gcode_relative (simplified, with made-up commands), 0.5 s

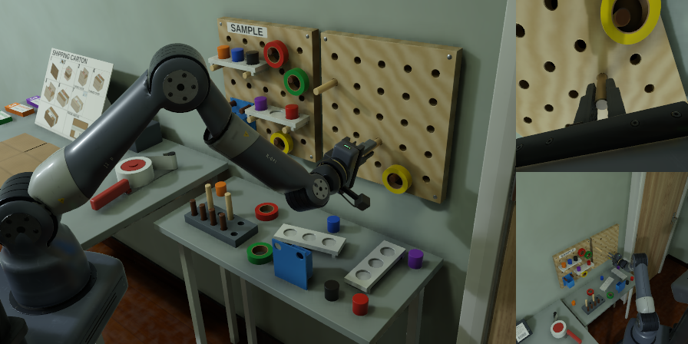R 436 -594 260, 85 -52 0, 14 22 -97, 15. Camera -618 -588 793, 85 20 -48, 19 -98 -8

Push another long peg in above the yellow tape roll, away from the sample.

G91 G1 X-2.5 Y2.0 Z-0.6 A0.2 B0.1 C0.1 S25.7
